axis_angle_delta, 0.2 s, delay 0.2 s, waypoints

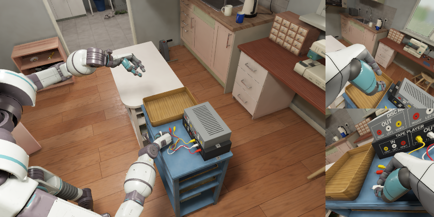R 668 156 15, 8 81 -58, 99 -12 -3, 0, tips 23 44 152, 24 72 153, 9 55 80. L 630 290 439, 56 -47 -68, -64 -77 0, 9, tips 21 -38 153, 23 -79 155, 9 -55 93. Base. Camera 455 -670 1113, 20 68 -71, 93 -35 -7

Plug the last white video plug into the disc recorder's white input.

right position: 0.6 -1.3 4.0; rotation: 0.01 0.00 -1.00 9.9; thumb: 0.0 0.4 -0.1; index: 0.1 -0.5 -0.1; middle: 0.0 0.1 -0.1
left position: 0.1 0.0 0.1; gripper: 1.0; thumb: 0.0 0.0 0.0; index: 0.0 -0.1 0.0; middle: 0.0 0.0 0.0
base: 0.0 -0.1 0.0
